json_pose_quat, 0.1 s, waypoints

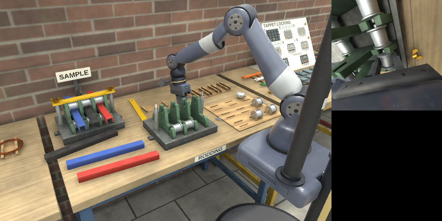R 474 217 57, -30 -1 -95, 95 -1 -30, 33. Base. Camera -373 806 633, 75 -44 -50, -51 -86 0
{"arm": {"position": [0.474, 0.217, 0.057], "rotation": [0.104, -0.701, -0.697, 0.109], "gripper": 0.033}, "base": [0.000, 0.000, 0.000]}

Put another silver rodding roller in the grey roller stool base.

{"arm": {"position": [0.473, 0.216, 0.058], "gripper": 0.000}, "base": [0.000, -0.001, 0.001]}
